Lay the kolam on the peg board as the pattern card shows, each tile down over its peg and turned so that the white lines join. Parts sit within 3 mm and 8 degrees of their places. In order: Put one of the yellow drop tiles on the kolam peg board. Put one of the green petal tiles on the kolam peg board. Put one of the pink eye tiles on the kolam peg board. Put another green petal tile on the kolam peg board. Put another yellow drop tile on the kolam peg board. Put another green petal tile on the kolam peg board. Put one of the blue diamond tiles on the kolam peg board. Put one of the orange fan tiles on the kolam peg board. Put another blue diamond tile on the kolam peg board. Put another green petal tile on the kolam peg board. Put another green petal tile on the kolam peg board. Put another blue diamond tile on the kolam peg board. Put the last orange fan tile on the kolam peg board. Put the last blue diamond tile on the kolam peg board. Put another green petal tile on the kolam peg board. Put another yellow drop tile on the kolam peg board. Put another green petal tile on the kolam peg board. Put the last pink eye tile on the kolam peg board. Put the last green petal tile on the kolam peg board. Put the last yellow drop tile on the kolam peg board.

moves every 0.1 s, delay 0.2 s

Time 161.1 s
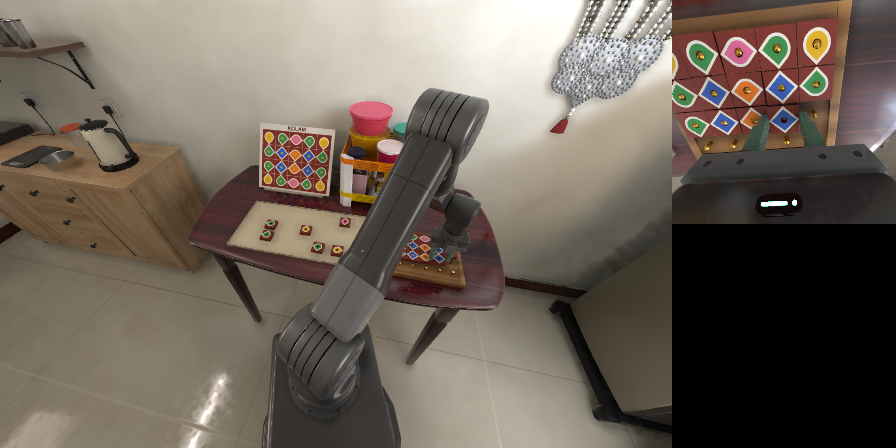C545 R591674378500600500598500478043e544541347

hold
hold
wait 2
R498491500
R494483500
R481481502
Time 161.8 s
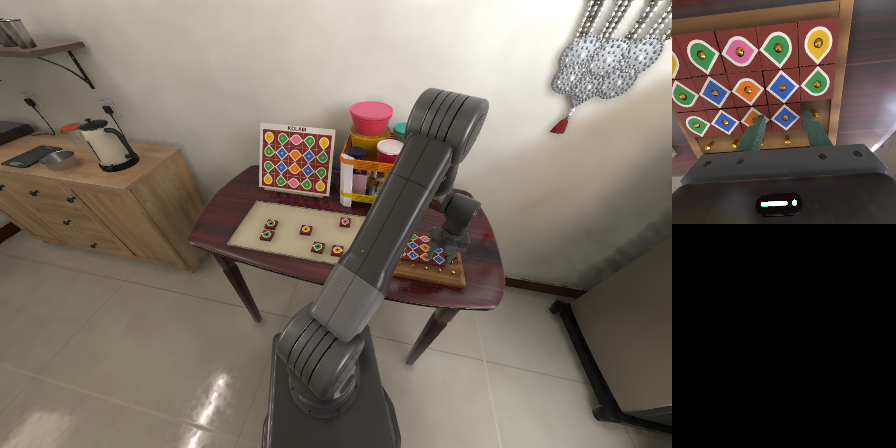C545 R591674378500600500598500478054e544541347

R466485504
R451489507
R441493509
R437496510500501500500
R436499509
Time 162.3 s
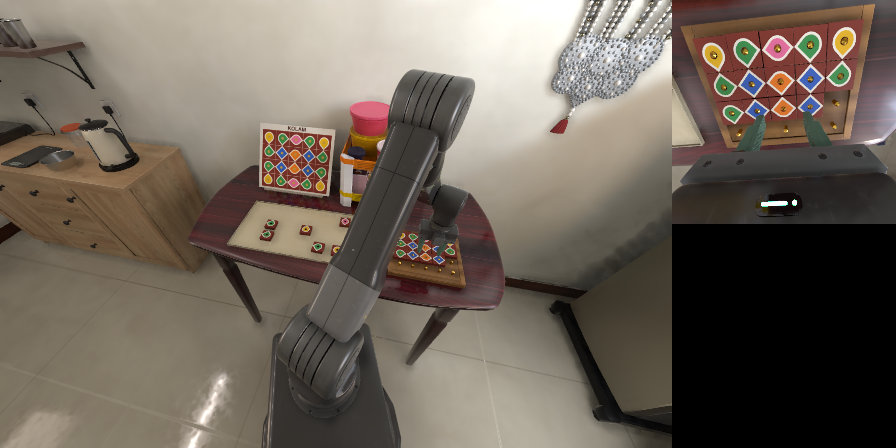C545 R577666380500600500598500478054e533534345

R436500509
R436499510
R436499509500501501500
R436499509
R436502510
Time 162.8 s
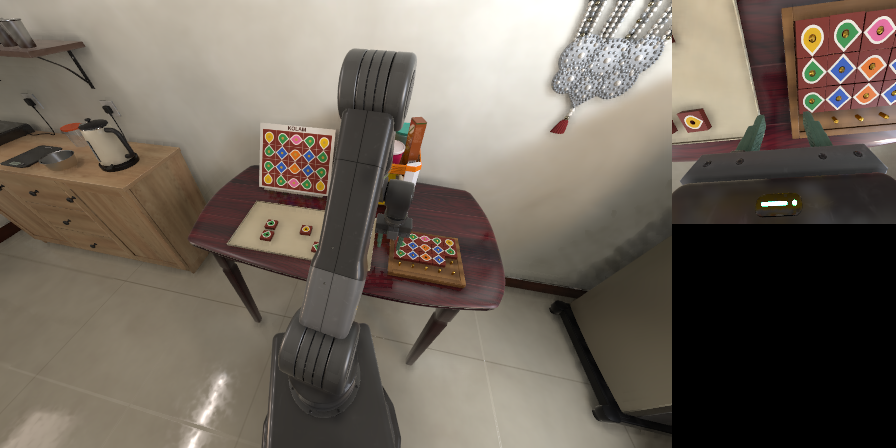C545 R543665386501600500597499477054e513528348

R436506510
R436510510501501501500
R436513510
R440514509
R446513508
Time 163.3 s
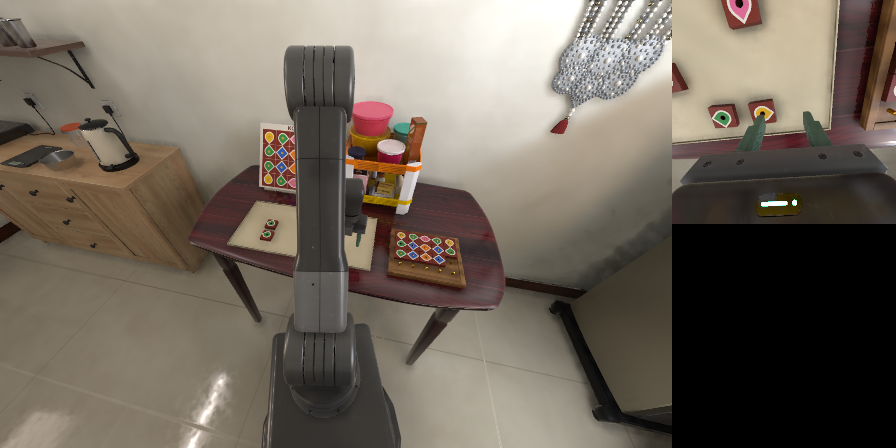C545 R508668391500600500597500476054e492528350

R461511506500501500500
R476508504
R490503502500500501500
R497500500
hold
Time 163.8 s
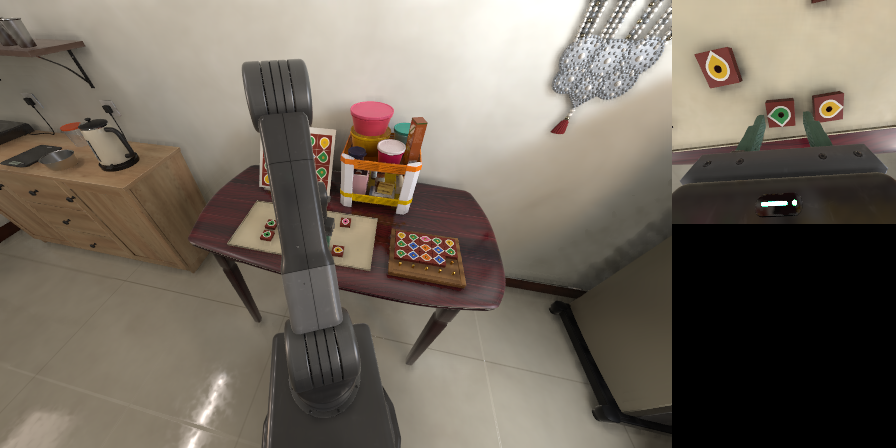C545 R484674395501600500597499475054e477533355

hold
hold
R501500500
R502500500
hold
hold
